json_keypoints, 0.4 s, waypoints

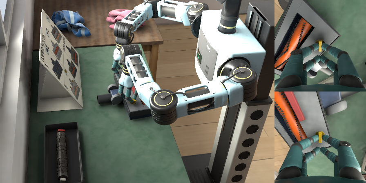R 405 -219 870, 0 0 -100, 97 -23 0, 7, tips 19 -11 130, 19 12 130, -19 7 128, -19 -7 129. L 405 -45 870, 0 0 -100, 70 71 0, 3, tips 19 9 130, 19 -10 130, -19 -6 129, -19 6 129. Base. Camera 629 1159 1905, -16 -76 -63, -98 18 4
{"right": {"points": [405.1, -219.1, 990.4, 392.3, -216.4, 870.3, 418.3, -222.4, 870.4], "thumb": [18.5, -10.8, 130.0], "index": [18.6, 12.1, 130.4], "middle": [-18.6, 7.2, 128.5], "ring": [-18.6, -6.9, 128.8]}, "left": {"points": [405.5, -44.9, 990.2, 413.3, -36.2, 870.2, 397.0, -52.8, 870.2], "thumb": [18.7, 9.5, 130.1], "index": [18.6, -10.0, 130.0], "middle": [-18.6, -5.7, 129.0], "ring": [-18.6, 6.4, 128.8]}, "base": [0.0, 0.0, 0.000]}

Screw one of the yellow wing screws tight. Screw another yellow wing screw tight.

{"right": {"points": [394.0, -209.9, 987.6, 388.3, -201.7, 867.6, 398.5, -218.9, 867.6], "thumb": [18.6, -8.4, 129.2], "index": [18.6, 4.6, 128.0], "middle": [-18.6, 5.3, 127.7], "ring": [-18.6, -5.1, 128.0]}, "left": {"points": [391.3, -50.5, 987.0, 401.0, -50.1, 867.0, 381.0, -49.8, 867.1], "thumb": [18.7, -1.2, 125.5], "index": [18.6, 6.6, 122.5], "middle": [-18.6, 7.0, 122.5], "ring": [-18.6, -6.3, 122.3]}, "base": [-0.1, 0.2, 0.000]}
